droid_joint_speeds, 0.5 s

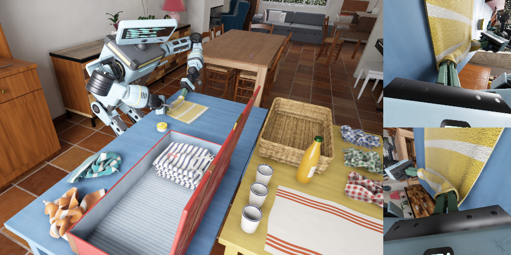R joints 150 53 -140 131 151 -15 173, 390 -97 29, -1 81 -59, 34 -56 -76, 5. L joints 149 54 -139 131 149 -15 173, 390 99 29, 0 -81 -58, -35 -55 76, 4. Torso joints 289. Base. Camera 1074 -1236 740, -35 77 -54, 90 43 4

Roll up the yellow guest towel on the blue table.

[-0.01, 0.01, 0.01, 0.00, 0.00, -0.01, -0.01, 0.82, 0.00, 0.00, 0.00, 0.00, 0.00, 0.00, 0.00, 1.00, 0.000, 0.000, 0.000, 0.000]
